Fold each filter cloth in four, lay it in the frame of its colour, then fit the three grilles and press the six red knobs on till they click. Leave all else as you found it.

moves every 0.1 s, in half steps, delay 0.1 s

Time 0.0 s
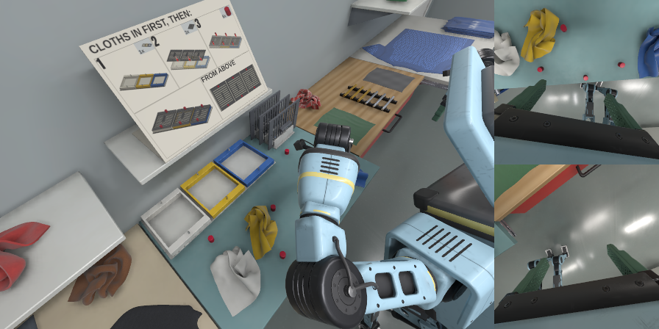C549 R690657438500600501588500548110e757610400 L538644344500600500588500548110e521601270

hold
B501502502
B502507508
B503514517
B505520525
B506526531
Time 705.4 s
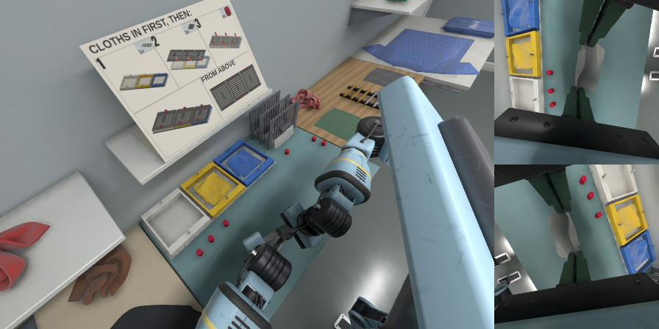C549 R508665322448583522451450571004e581618372 L491666310484586549549550428003e457623218

R494498499508490505500 L497500492508492505500
L500500496504496502500
R500500500503498501500 L499500498501498502500
hold
hold
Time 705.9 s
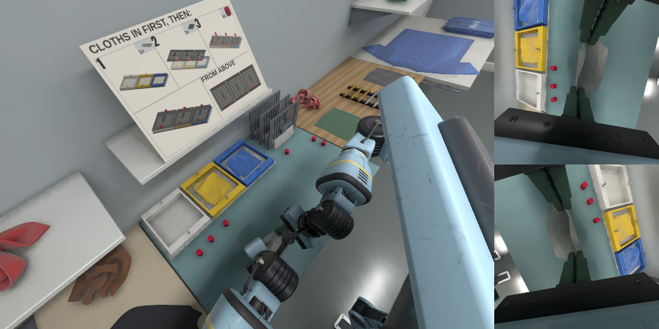C549 R507665321445580523448445565004e581618372 L490665308479583552551554434003e457624216

hold
hold
hold
hold
hold
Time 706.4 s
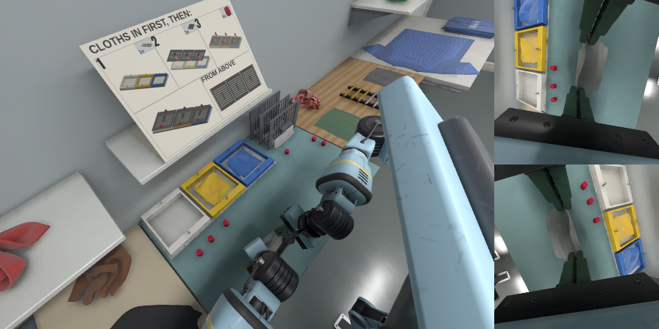C549 R507665321445580523448445565004e581618372 L490665308479583552551554434003e457624216

hold
hold
hold
B506502502
B517507507
B530512513
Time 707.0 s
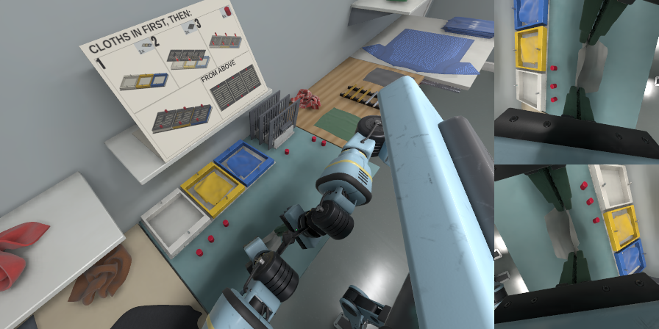C549 R507664321444580523448445565004e580618373 L490665308479583552551554434003e456624217

B541517518
R492504503 B550520521
B554522523
B554522523
B550521521
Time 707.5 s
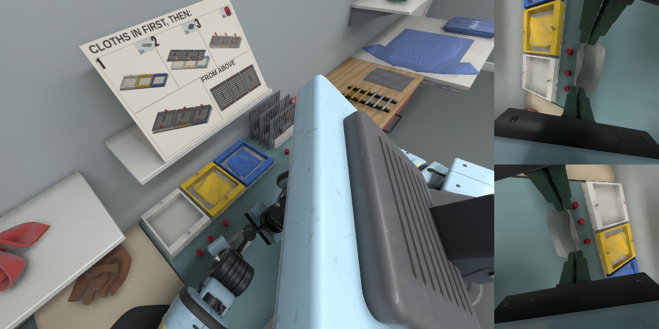C549 R479665324443580519443445562004e549618380 L463665310475583550556554437003e436624216

B543517518
B532513514
B519508509
hold
L506496499501498502500
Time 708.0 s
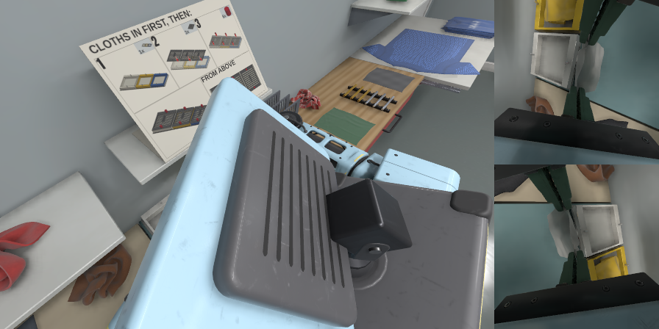C549 R452665325443580515439446558004e520618385 L437666310473583548560554441003e417624214

hold
hold
hold
hold
hold
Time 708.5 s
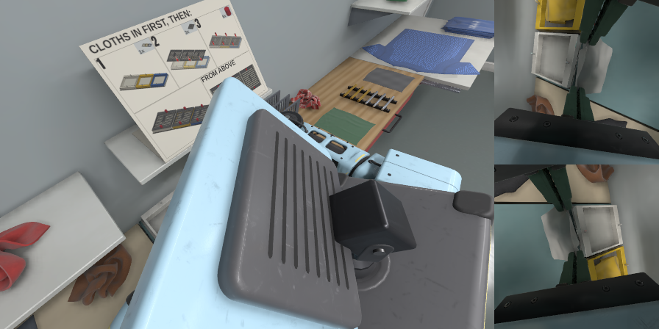C549 R453665325442580515440445558004e520618385 L438666309472583548560554441003e417624214

hold
hold
hold
hold
hold
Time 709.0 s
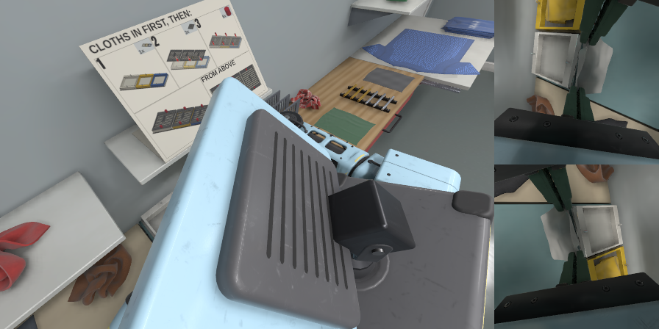C549 R453665325442580515440445558004e520618385 L438665309472583548560555441003e417624214

hold
hold
R497500502 L498500501
R494500506502500503500 L494500506504500502500
R490500511506500506500 L489500512506500506500
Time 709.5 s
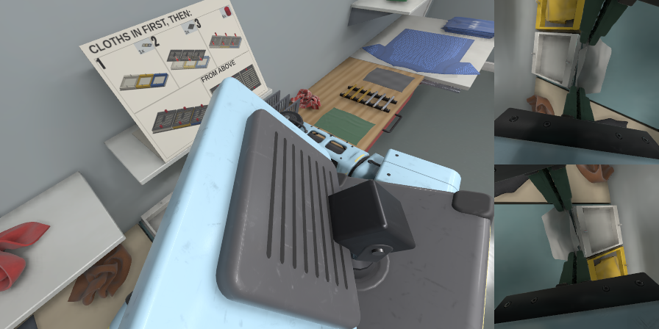C549 R453665325442580516440445558004e520618385 L438665310472583549560555442003e417624214

R483500515507500507500 L482500516507500507500
R476498522508500509500 L477500519510500508500
R475500525511500510500 L476500522511500510500
R474500523511500510500 L474502523511500510500
R474502523508500509500 L474504523508500509500
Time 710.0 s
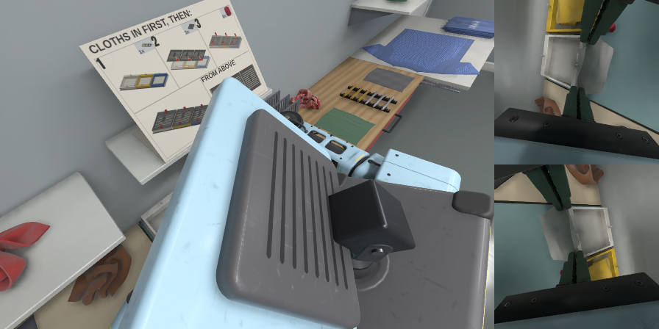C549 R448665330437574521444437554004e520618386 L433665314466577554556563446003e418626214

R474508523508500509500 L474508523508500509500
R476512522507498507500 L477510524507500507500
R478512521506498506500 L477512524506498506500
R479514523503500505500 L478512521505498504500
R479516523502500503500e504504502 L478514521504500502500
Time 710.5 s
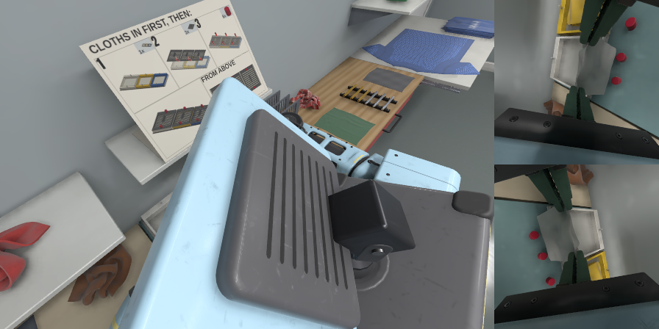C549 R441667336431568526449430549004e521620386 L426668320461570559551570450003e418629216

R478516521502500503500e501502502 L478516521
R478514521 L479516520503500501500
R479516520 L479518520501500502500e500502512
R479516520 L478514521
R480518522 L479516520
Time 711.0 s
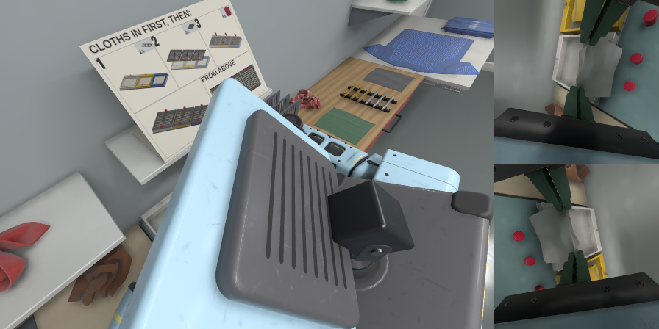C549 R435671342430566527450428548004e521621386 L420672326460569560550572452003e418632219

R479518520 L481518519
R479518520499500498500 L479516520499500498500
R481518519 L479518520
R481518519496500498500 L481520519498500497500
R481520519496500498500 L481520519498500497500
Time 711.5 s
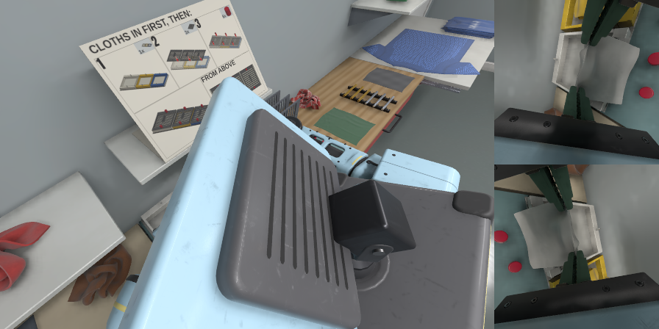C549 R429676348431567526449429549004e522624386 L414677332460570560551571451003e419633224

R481520519498500497500 L481520519498500497500
R481522519497500495500 L481520519495500496500
R482520516494500494500 L482520516495500496500
R482520516494500494500 L483520518496500493500
R482522516494500494500 L482522516494500494500
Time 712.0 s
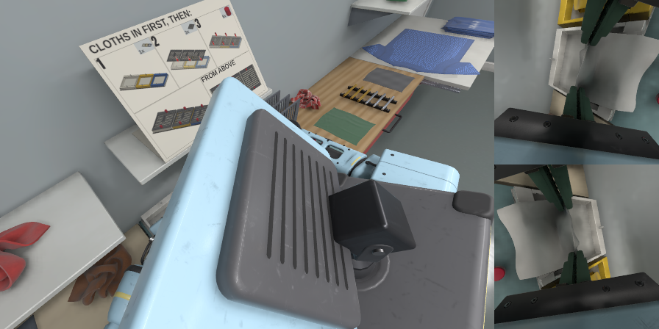C549 R424682352434571524447433551004e521626385 L409682337463573557553567448003e419634229

R483522518494500494500 L482522516494500494500
R483522518494500494500 L482522516494500494500
R483520518494500494500e490500492 L483520518493500493500
R481518519494500494500 L481516519494500494500
R479514520494500494500 L479514520496500493500
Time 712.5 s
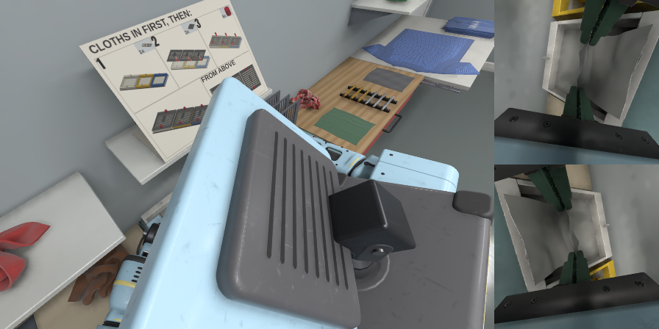C549 R419688357438576520443439555004e519628383 L404689341468579553557560444003e420635236

R481514519494500494500 L479514520496500493500
R480512517495500496500 L481512519495500496500
R485510514496500498500 L486508516496500498500
R490506511498500497500 L489506509e503494517
R494502506 L494504506499498498500
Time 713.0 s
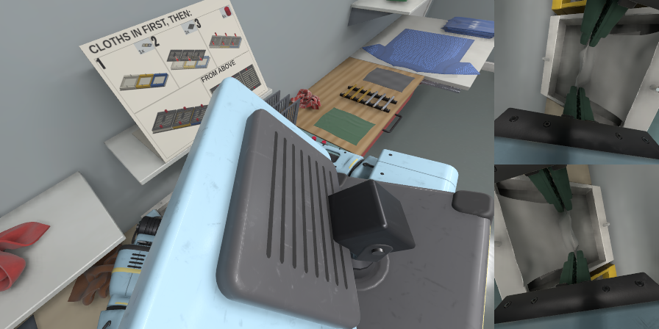C549 R414691362441579516440444558004e516629380 L399692346472582549560555442003e422635243

hold
R500502500
hold
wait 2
R498500501 L498500501
R497502502497500499500 L495502503
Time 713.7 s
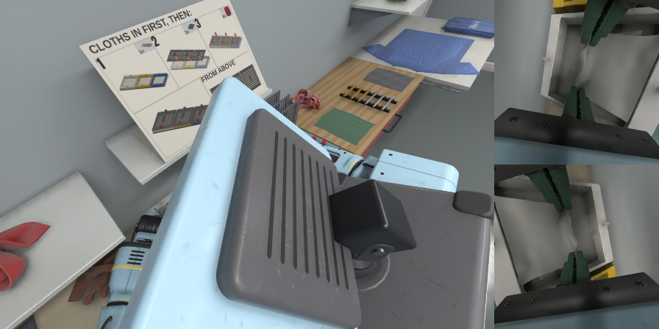C549 R413692363442580516440445558004e516629380 L398693347472583549560555442003e422635244

R493504504 L494504506499502498500
R491506508499500498500 L492506510
R490506511498500497500 L489506512498500497500
R490506514 L487506513
R486508516496500498500 L485506514496500498500
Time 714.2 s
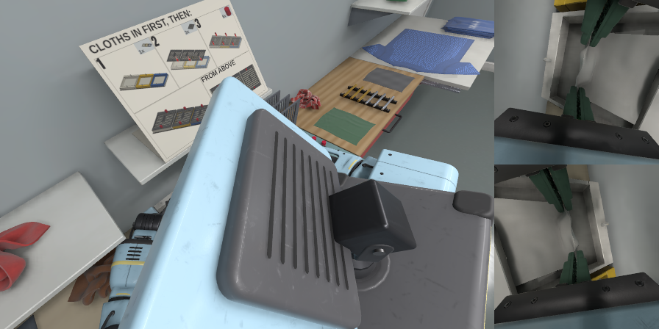C549 R411693365443581514439447559004e514630378 L396694350474584548561553441003e424635248

R485510514496500498500 L485508514496500498500
R487508513498500497500 L485508514496500498500
R489508512497500495500 L487510513498500497500
R489510509495500496500 L490510511498500497500
R493510507496500498500 L493510507496500498500
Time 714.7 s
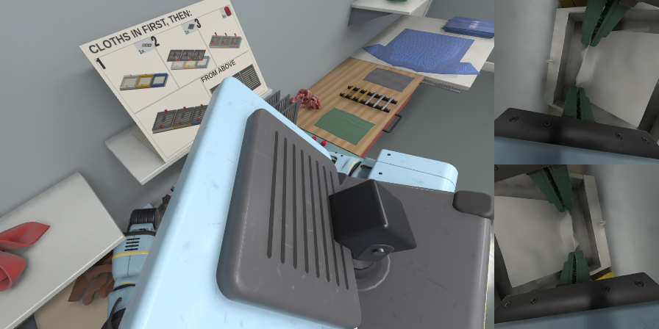C549 R407696369446584511437452561004e511633374 L392697353476586545563549439003e427636256

R494508506498500497500 L496508505498500497500
R498504504 L497504502
R498502501
hold
hold
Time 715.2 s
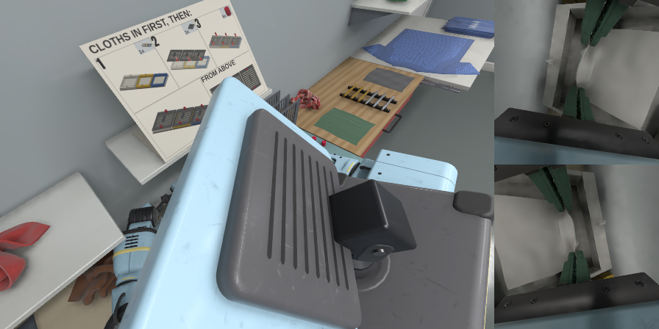C549 R406697370448585510436453561004e510633372 L391698354478587544563547439003e428636257

L498500501
hold
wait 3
R501502502500500500514 L500500500497500499515
R501502502500500500512 L500500500497500499513
L500500500500500500500
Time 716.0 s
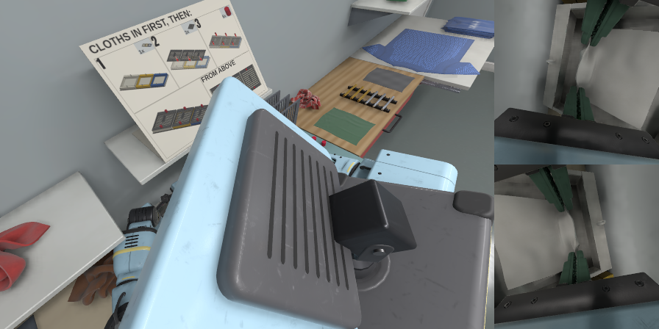C549 R407697370447584510437453561013e510633372 L391698354478587543563547438013e428636258

hold
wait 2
R500502500
hold
R497500499 L498498501501500502500
R497496502501500502500 L498494504
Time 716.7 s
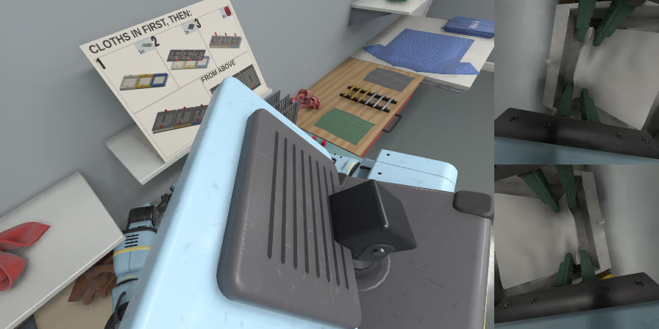C549 R406697370447584510437453562016e510633372 L391698354478587543563547438016e428636258

R495492503502500503500 L496490505504500502500
R495488503504500502500 L494486506505500504500
R495486503505498504500 L495486503505498504500
R495484503506498506500 L496484505506500506500
R496484505507500507500 L496484505507500507500
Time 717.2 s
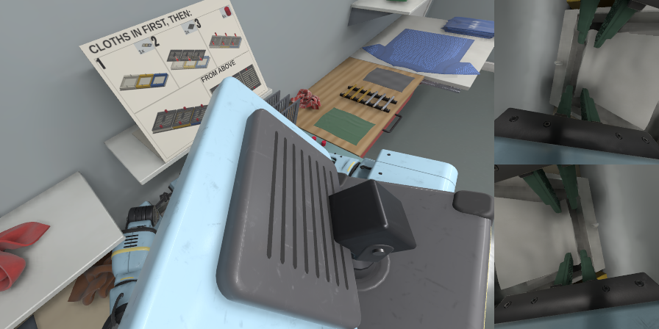C549 R405694371445583512438449560016e510632373 L390695355475585547562551441016e428635257

R497482502507500507500e504484510 L498482504507500507500
R497482502507500507500 L498484501506500506500
R497482502506500506500 L497484502506500506500
R499490503505500504500 L497486502506500506500
R499492503503500505500 L498490501503500505500
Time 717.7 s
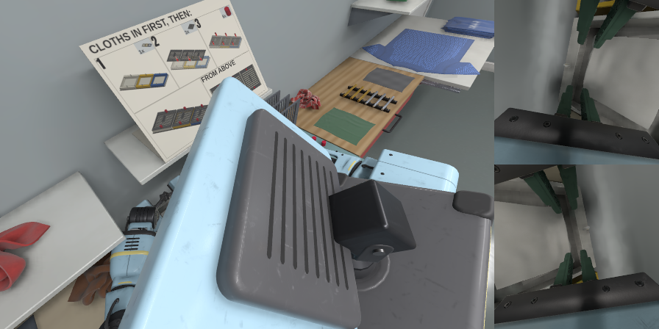C549 R404689372440578518441441556016e512629375 L389690356469580552558559444016e426634253

hold
R498496501
L498500501
hold
L500500500
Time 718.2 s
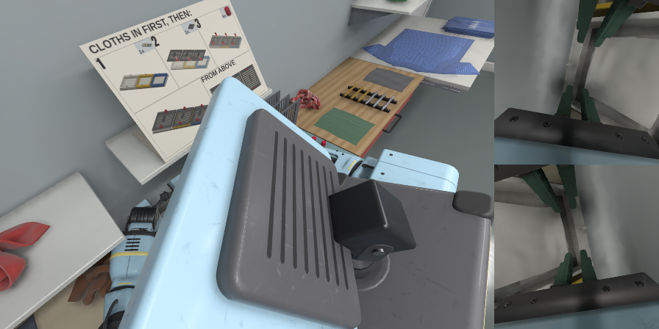C549 R404688372438577518442440556016e512629376 L389689356468579552557560444016e425634253

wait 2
R502502499 L502500499
R502500496503500501500 L502500496501500502500
R507498493504500502500 L506498491504500502500e490494485
R515496486505500504500 L513498487505500504500
R523494481506502506500 L521494477507500507500
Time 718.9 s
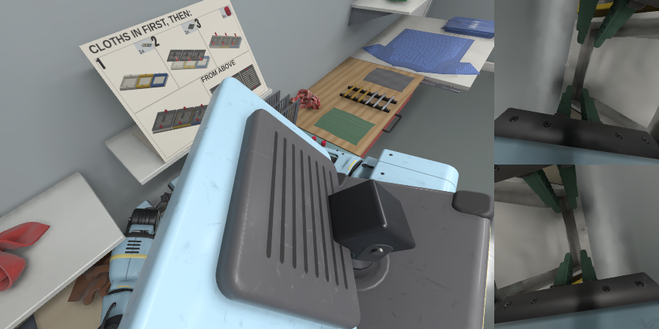C549 R405688370437576519443439555016e513628376 L390689355467578554556562445016e425634251

R530492472508502509500 L531494471507500507500
R534492467508500509500 L533492465507498507500
R537492468506500506500e516492518 L534490464506500506500
R538492467504500502500 L536490463504500502500
R537490465503500501500 L536492463501500502500
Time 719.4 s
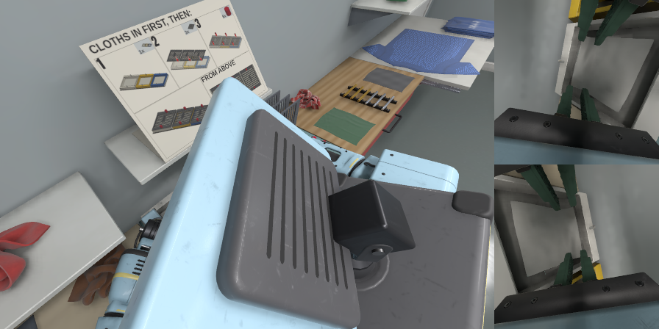C549 R415685361433570525448431550016e518627383 L400686345462572558553569450016e420635237

R538490467 L535492462501500502500
R538490467501500502500 L535492462
R540490466 L535492462
R540490466 L535490462
R538490467499500498500e506490506 L533488463e497490469
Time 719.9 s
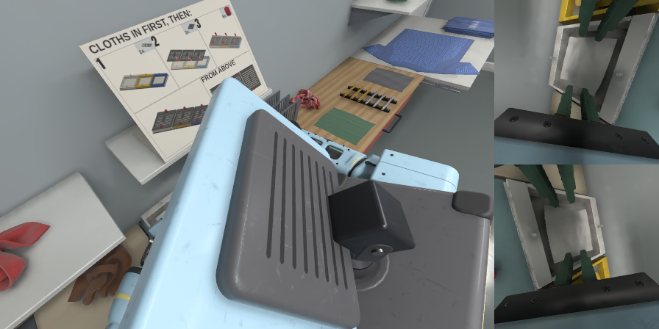C549 R425683353432569525448430550016e521627385 L408684336462571559552569450016e419635228

R538490467e503488505 L535490462499500498500
R538490467498500497500 L535490462496500498500
R542492465497500495500 L535492462495500496500
R540486466497500495500 L534486464
R540488466497500495500 L537490461495500496500
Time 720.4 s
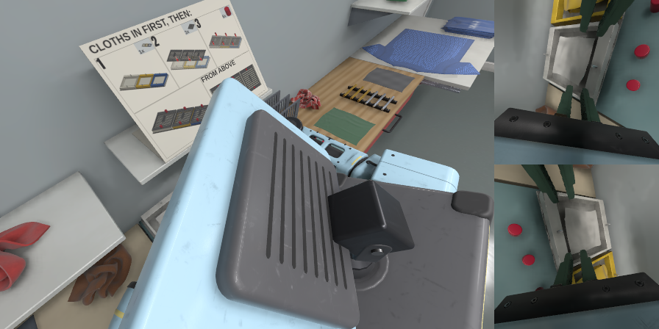C549 R437679343434571524446433551016e523625387 L419680324463573557553567449016e418633218

R538488467495500496500 L537488461494500494500
R538486467494500494500e500488500 L533486463494500494500
R538484467493500493500e497484499 L533484463493500493500
R537480468493500493500 L533482463493500493500
R536482471492500491500 L532482464492500491500e498478482
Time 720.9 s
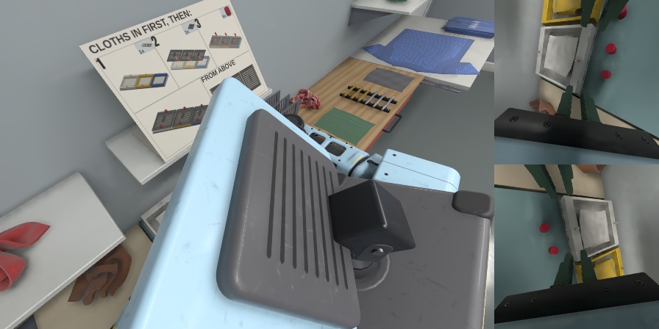C549 R447676334437575520443438555016e523622387 L428677315467578554557562446016e418631213

R532480473493500493500 L527480467493500493500
R527486479494500494500 L522486475494502494500
R518490484496500493500 L516492481494502494500
R509494492 L508494490
R504498495499500498500 L505498497
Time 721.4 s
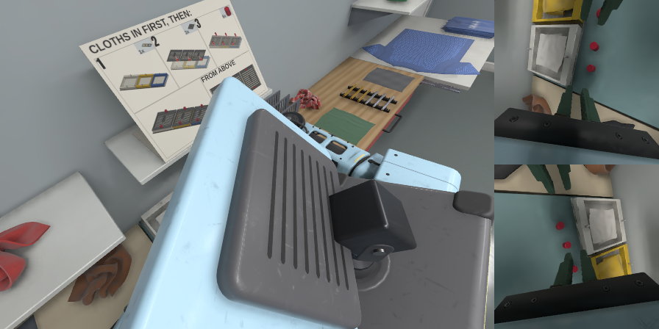C549 R454671328442580516440445558016e522620387 L434672307472582549560555442016e418626209

hold
hold
hold
R501500502
R503500508
R507498519503502501500
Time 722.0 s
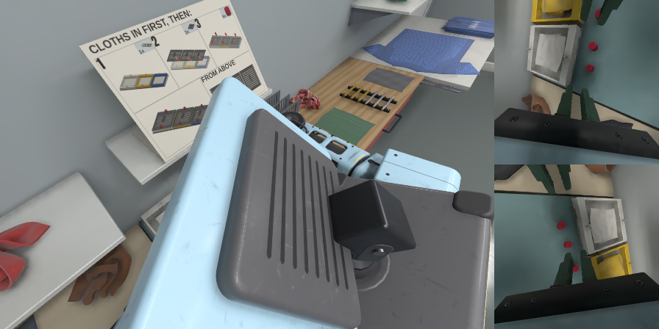C549 R455671329443580516440445558016e523620388 L434672307472582549560555442016e418627209

R516498533504504502505
R523496552507506503500
R531496568509508504503
R534494578512510504500e555486536
R537494583512510504503e563486536
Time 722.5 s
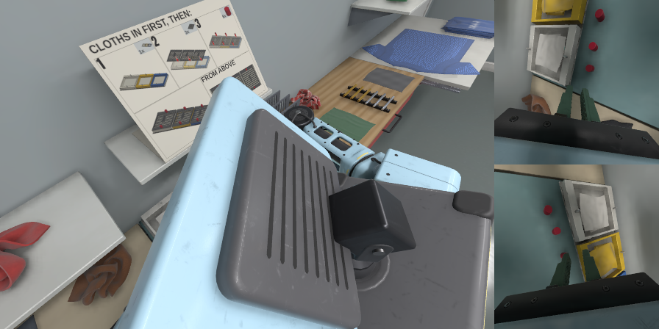C549 R460670342441577524444440557024e531619393 L434672307472582549560555442016e418627209

R536494584512510504500e565490533
R538496584511510503503e571494531
R539494582512510504500e570494525
R541496581513512506503
R545496580515514505500
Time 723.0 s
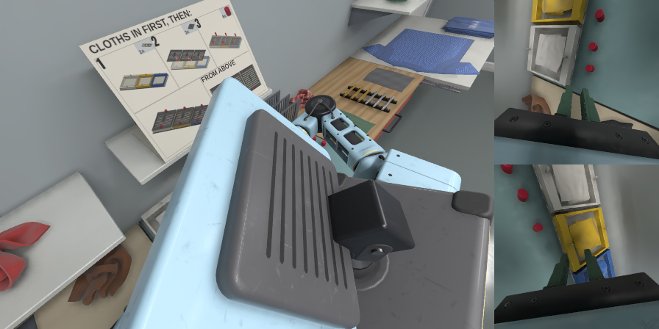C549 R472669367441571539454431555033e553617403 L434672307472582549560555442016e418627209

R551500579518516506503
R554500575520516506500
R558502574521518508503e564504507
R558500574521518508500
R557500573521518508503
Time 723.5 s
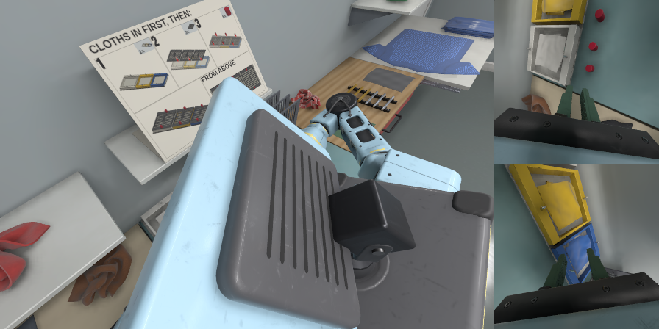C549 R485669386444559558465420548039e569618406 L434672307472582549560555442016e418627209

R560502573520518506500 L500500500
R560500573521518508503
R561500571521518508500e560506494
R562502570521520508500e557504493
R563504567521520508500e556506491
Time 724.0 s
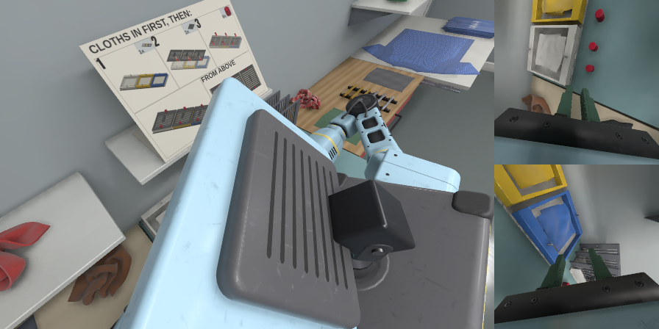C549 R502669406452542577479409536045e587621405 L434672307472582549560555442016e418627209

R566508565521520508500
R570510563521518508500
R570510560524518509504
R572510559524520509500
R569510558521520508500
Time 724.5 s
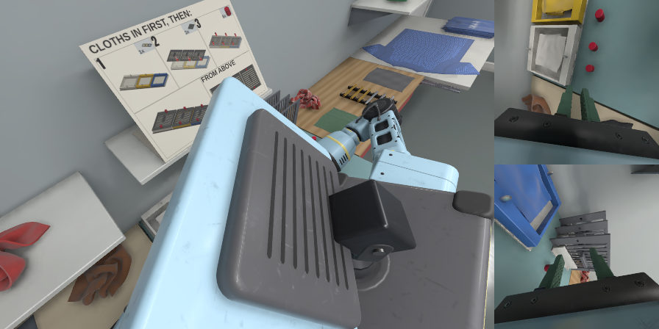C549 R520671423465521591491402519049e601624401 L434672307472582549560555442016e418627209

R567510555521520508500
R564510550520518506500
R549508538515514505500
R533506527510510505500
R519502516507506503500
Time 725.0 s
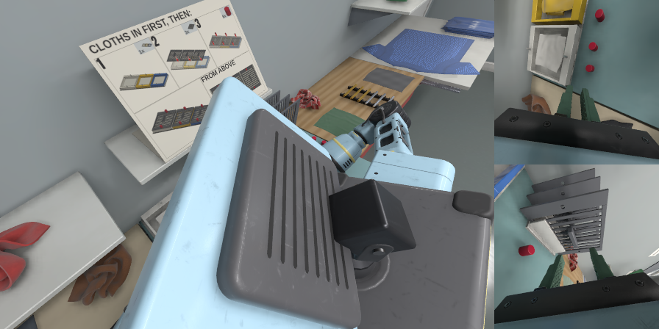C549 R537674436480502598500400502049e607626399 L434672307472582549560555442016e418627209

R509502506
hold
R500500500500500500500
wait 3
R499500503
R496502509501500502500
R495504515501500502497
